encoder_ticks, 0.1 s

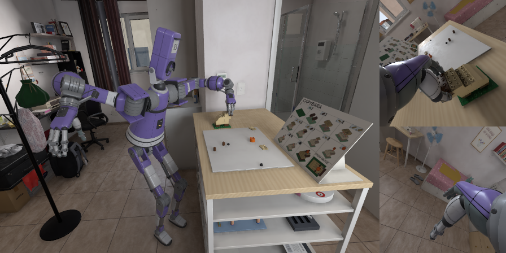R joints 87 142 -52 121 -88 68 -132, 209 -573 266, 0 0 -100, 54 -84 1, 96, tips 15 -12 123, 21 106 124, 4 106 125, -13 107 122. L joints 114 109 -89 106 122 -69 -60, 328 450 105, 0 0 -100, -63 77 0, 57, tips 16 -12 124, 24 -84 125, 6 -84 125, -10 -43 56. Torso joints 435. Base. Camera 911 -788 553, -57 73 -38, 80 60 -6
3041,3667,1451,3421,1043,2821,549,96,15,-12,123,21,106,124,4,106,125,-13,107,122,3349,3292,1034,3258,3432,1264,1369,57,16,-12,124,24,-84,125,6,-84,125,-10,-43,56,435,0,0,2048

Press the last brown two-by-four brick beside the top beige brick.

3040,3667,1453,3421,1043,2822,551,96,15,-12,123,21,106,124,4,106,125,-13,107,122,3347,3291,1026,3257,3432,1272,1363,42,18,-55,111,22,-61,122,5,-61,119,-10,-43,56,435,0,0,2048
